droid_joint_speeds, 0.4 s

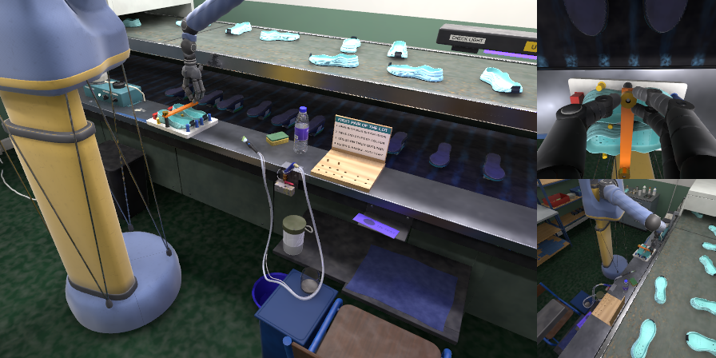R joints 83 34 -119 107 -60 -15 -91, 633 -159 863, 0 1 -100, -32 -95 -1, 17, tips 0 -20 176, 15 19 178, -15 19 178. Torso joints 909. Base. Camera -1011 -1080 1562, 80 24 -55, 30 -96 1

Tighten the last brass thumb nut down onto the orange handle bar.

[-0.14, 0.05, 0.22, -0.03, -0.17, -0.07, 1.79, 0.99, 0.000, 0.000, 0.000, 0.000, -0.004, -0.001, 0.000, -0.003, -0.001, 0.000, 0.000, 0.000, 0.000]
